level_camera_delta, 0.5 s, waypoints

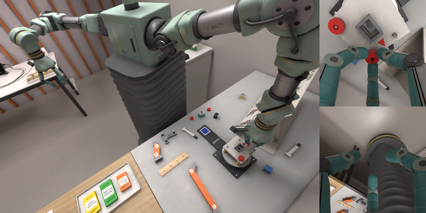R -637 410 660, 0 100 0, 67 0 75, 44, tips 0 -30 146, 26 15 146, -26 15 146. L 300 597 298, 2 100 2, -40 -1 92, 16, tips 0 15 146, 14 -8 146, -15 -8 147. Base. Camera 725, -10 72 69, 99 14 0

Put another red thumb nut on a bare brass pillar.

R500500500500500500501t500499500i500500500m500500500 L500512499501500499485t500492496i489506494m511506494 B500500500
